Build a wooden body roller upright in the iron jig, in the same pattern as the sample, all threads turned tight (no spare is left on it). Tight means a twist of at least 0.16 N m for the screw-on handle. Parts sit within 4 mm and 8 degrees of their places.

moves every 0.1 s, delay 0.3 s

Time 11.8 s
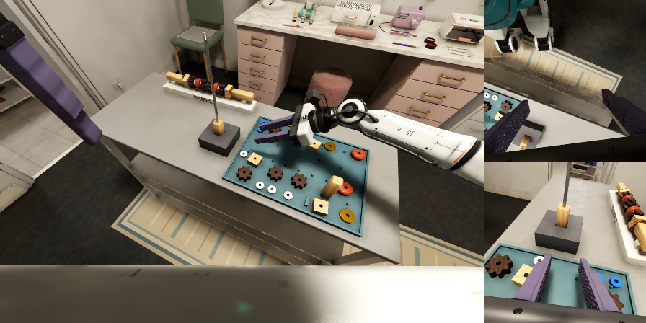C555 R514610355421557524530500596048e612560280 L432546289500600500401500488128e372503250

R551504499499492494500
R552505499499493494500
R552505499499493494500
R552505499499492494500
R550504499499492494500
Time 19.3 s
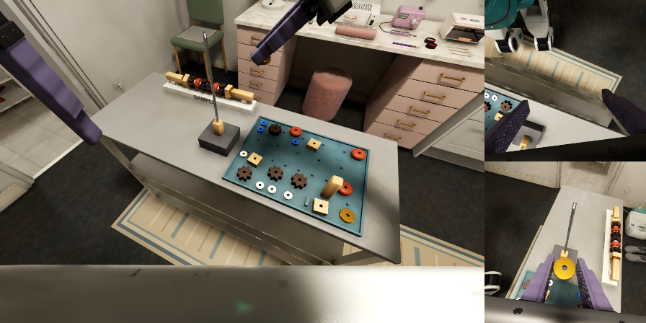C555 R504544353436575517527501596038e599523295 L432546289500600500401500488128e372502250

R475499507501502500500
R486503504
hold
hold
hold
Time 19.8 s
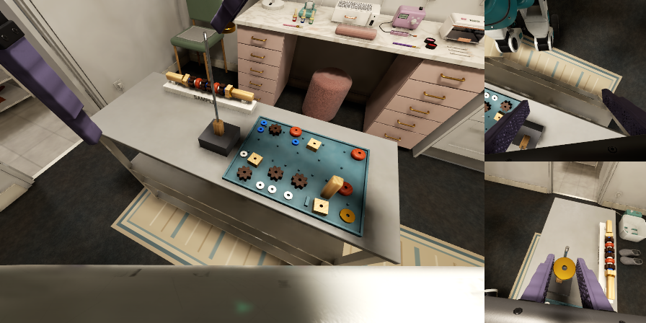C555 R486534357437575522533500595038e583515300 L432546289500600500401500488128e372502250

R491500504
R482500508
R479500508
R482500507
R489500505
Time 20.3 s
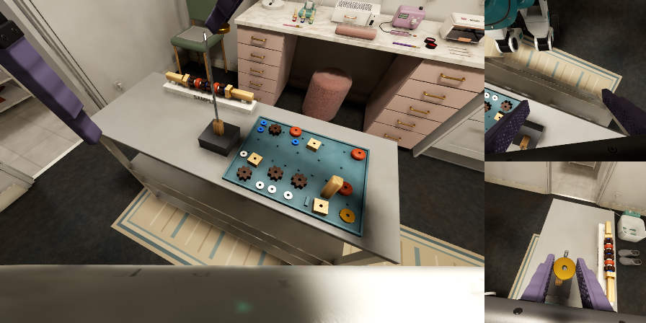C555 R484535358437574522533500594038e580515301 L432546289500600500401500488128e372503250

R496501502
R499502501
R500504501
R499504500
R499505500
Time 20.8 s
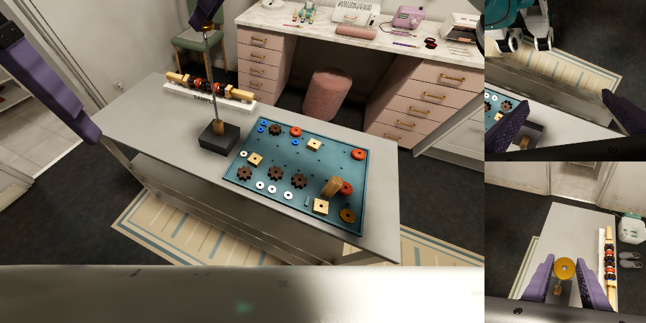C555 R476535361437574522533500594038e572514302 L432546289500600500401500488128e372502250

R500505500
R500504500
R500502500
hold
hold
